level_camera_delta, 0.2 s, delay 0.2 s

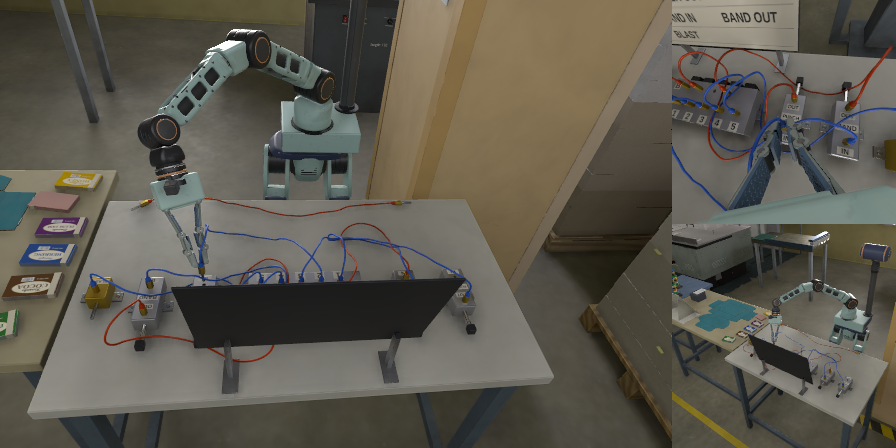R -241 757 680, 30 82 -49, -85 -1 -53, 11. Base. Camera 1809, 6 68 73, 100 -9 0

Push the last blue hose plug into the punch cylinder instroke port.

R500500500500500500489
